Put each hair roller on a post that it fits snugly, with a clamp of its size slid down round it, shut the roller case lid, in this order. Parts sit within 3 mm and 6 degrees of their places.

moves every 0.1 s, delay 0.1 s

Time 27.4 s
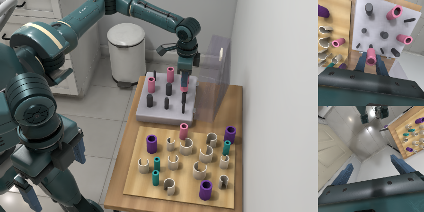C546 R456653346499600500551501586110e388611315 L523728495500600499515501599027e457665532

L500521500
L500523500
L500523500
L500520500500500500510
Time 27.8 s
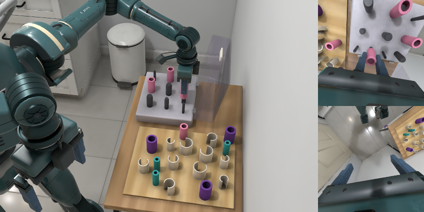C546 R456653346500600500551501586110e388611315 L523738495500600499515501599027e459666531

L500513500
L500506500
L500502500
hold
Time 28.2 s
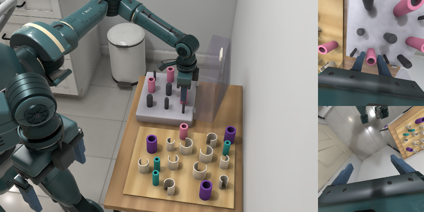C546 R456653346500600500551501586110e388611315 L523742495500600499515501599037e459666531

hold
hold
L500500500
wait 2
L500498500
L500494500
L500484500
L500476499500499500500
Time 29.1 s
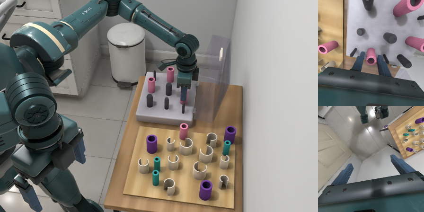C546 R456653346499600500551501586110e388611315 L523740495500600499515501599037e459665531

L500474494
L499478487500498500500
L499489475501498500500
L499502464501498500503
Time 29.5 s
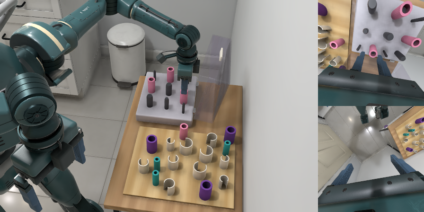C546 R456653346499600500551501586110e388611315 L523730491500600499513501599037e460665530

L499510457500497500500
L498514455500497500500
L498515456500497500500
L498515460
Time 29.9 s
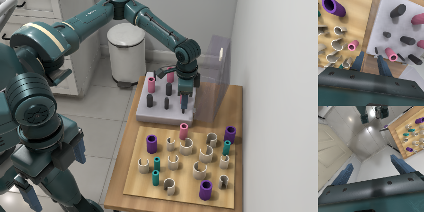C546 R456653346499600500551501586110e388611315 L522734472500600500509500600040e470668523

L499514469500499500500e519503485
L499512480500499500500e513500489
L500507490
L500504496
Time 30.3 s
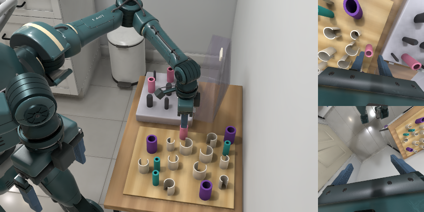C546 R456653346499600500551501586110e388611315 L521740460500600500507500600040e476669518

hold
hold
hold
L500508500
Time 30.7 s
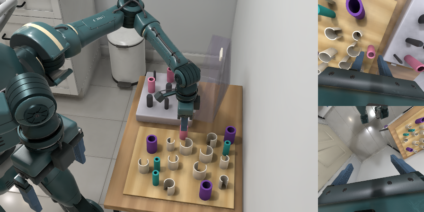C546 R456653346500600500551501586110e388611315 L521741460500600500507500600040e476669518

L500516500
L501520500
L501519500500500500480
L500513500
